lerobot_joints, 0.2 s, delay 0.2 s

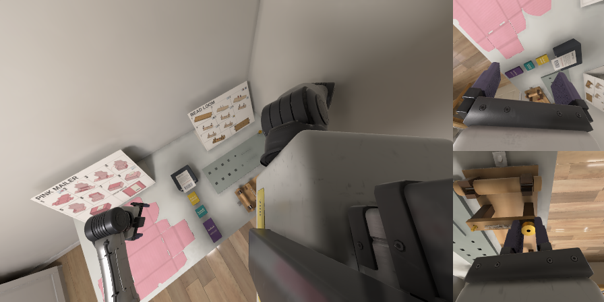R joints -48 46 -62 105 -34 -51 45, -181 -247 112, 0 0 -100, -72 69 0, 24. L joints 51 13 -69 87 51 -97 64, 497 4 328, 0 0 -100, 0 -100 0, 94. Torso joints 732. Base. Head -86 69. Camera 164 -56 975, 3 -36 -93, -100 -7 0
{"right_j1.pos": -47.8, "right_j2.pos": 45.8, "right_j3.pos": -62.1, "right_j4.pos": 104.6, "right_j5.pos": -33.8, "right_j6.pos": -50.9, "right_j7.pos": 45.2, "right_grip.pos": 25, "left_j1.pos": 50.8, "left_j2.pos": 12.6, "left_j3.pos": -68.8, "left_j4.pos": 86.8, "left_j5.pos": 51.0, "left_j6.pos": -96.6, "left_j7.pos": 64.5, "left_grip.pos": 100, "t1.pos": 731.6, "forward.pos": 0.0, "left.pos": 0.0, "turn_left.pos": 0.0, "pan.pos": -86.0, "tilt.pos": 68.8}

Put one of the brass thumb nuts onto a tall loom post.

{"right_j1.pos": -47.7, "right_j2.pos": 45.7, "right_j3.pos": -62.1, "right_j4.pos": 104.4, "right_j5.pos": -33.7, "right_j6.pos": -50.8, "right_j7.pos": 45.1, "right_grip.pos": 36, "left_j1.pos": 50.8, "left_j2.pos": 12.6, "left_j3.pos": -68.9, "left_j4.pos": 86.8, "left_j5.pos": 51.0, "left_j6.pos": -96.6, "left_j7.pos": 64.5, "left_grip.pos": 100, "t1.pos": 731.7, "forward.pos": 0.0, "left.pos": 0.0, "turn_left.pos": 0.0, "pan.pos": -86.0, "tilt.pos": 68.8}
